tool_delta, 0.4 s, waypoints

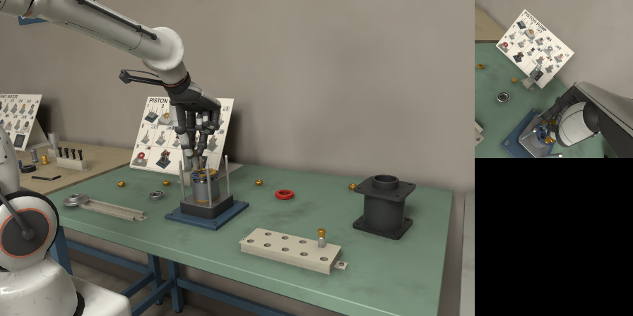R -133 249 953, 0 100 1, 36 -1 93, 4, tips 22 53 176, 34 76 178, 8 80 178, -14 61 80, -31 60 72. Base. Camera 432, -2 28 96, 100 5 0

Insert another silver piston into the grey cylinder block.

R502499505508500500496t500510497i499496499m501495498r500500500l501500500 B500500500
